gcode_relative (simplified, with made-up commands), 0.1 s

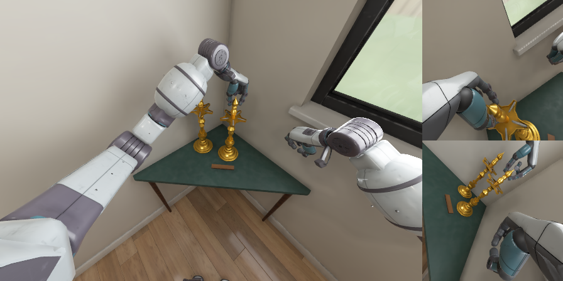R 573 -325 298, 20 -28 -94, 82 58 0, 0, tips 24 45 133, 27 71 136, 9 55 93. L 751 -46 404, 0 0 -100, -67 75 0, 10, tips 10 -36 154, 36 -77 156, 9 -55 87. Base. Head 6 48. Camera 135 8 804, 67 7 -74, 10 -100 0

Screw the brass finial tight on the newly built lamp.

T2 G91 G1 X0.0 Y0.0 Z0.0 A0.0 B0.0 C0.0 S0.0
T2 M100 (thumb) -0.9 -0.6 0.0
T2 M100 (index) -0.4 1.6 0.1
